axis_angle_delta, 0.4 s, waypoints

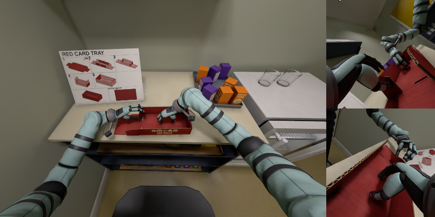R 466 -12 15, 0 1 -100, -1 100 1, 44, tips 13 11 104, 18 67 105, 3 68 105. L 485 128 59, 28 -74 -62, -22 58 -79, 39, tips 11 -13 104, 18 -65 105, 3 -65 105. Base. Head 1 42. Camera 145 2 505, 65 1 -76, 2 -100 0

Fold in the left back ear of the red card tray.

right position: 0.0 -0.1 -0.9; rotation: -0.98 0.18 0.02 0.7; gripper: 4.4; thumb: 0.1 0.2 0.0; index: 0.1 0.2 0.0; middle: 0.0 0.3 0.1
left position: 2.6 -5.8 -0.1; rotation: -0.67 0.37 -0.64 0.4; gripper: 3.9; thumb: 0.2 0.0 0.1; index: 0.0 0.0 0.0; middle: 0.0 0.0 0.1
base: 0.0 0.0 0.0
